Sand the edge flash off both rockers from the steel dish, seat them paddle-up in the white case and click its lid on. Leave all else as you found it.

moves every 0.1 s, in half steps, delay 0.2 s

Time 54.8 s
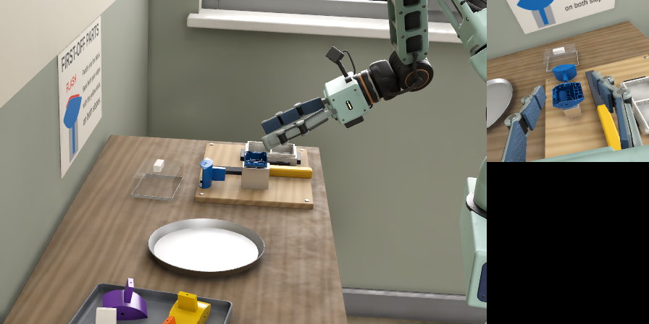C521 R520620613415553501501501600080e563512563

R503512537500502433466e440514449
R503528534500500436500e423540469
R505538530500500442500
R503538521499502456500
R501532513499502472500
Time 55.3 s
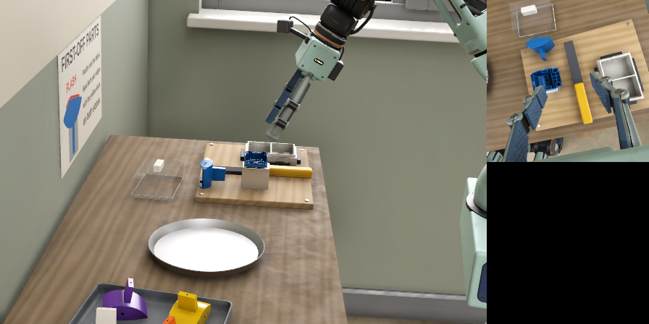C521 R522621622460592500502501600071e552511547

R502520506501500486500
hold
hold
hold
R500508500500500500496
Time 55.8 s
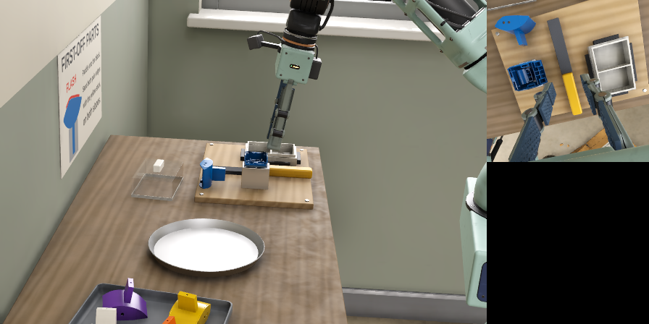C521 R523628626484599500502500600046e542520547

R500516500
R502528499
R502536499500502500500
R500540500
R499542498e487522509
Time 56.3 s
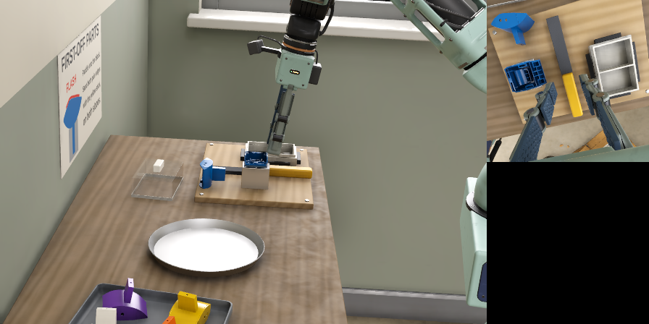C521 R523631625484599500502500600042e541521547

R502538499
R502530499
R501520502
R500512500
R499506498
